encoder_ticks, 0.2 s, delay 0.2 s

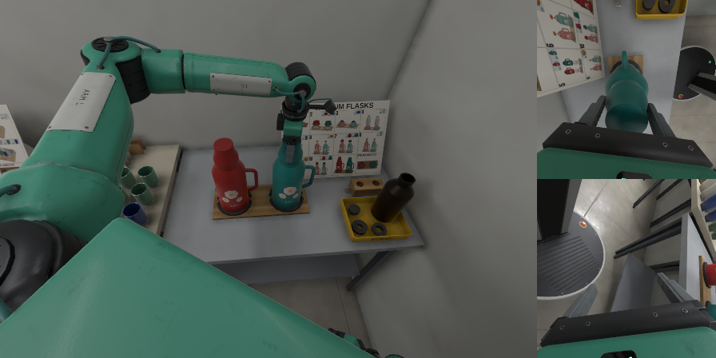R joints -33 8 -11 122 -133 81 -153, 218 -60 -6, -5 73 -68, 32 65 69, 110. L joints 95 41 -102 97 -87 82 -15, 608 207 266, -1 1 -100, -95 -32 0, 74. Torso joints 730. Base. Head 27 50. Camera 121 36 737, 57 29 -77, 45 -89 0
1667,2135,1920,3439,538,2972,302,110,3126,2512,891,3152,1053,2976,1872,74,730,0,0,2048,2355,2617

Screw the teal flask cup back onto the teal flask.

1667,2136,1920,3443,538,2975,305,110,3117,2513,905,3153,1045,2982,1285,64,728,0,0,2048,2354,2616
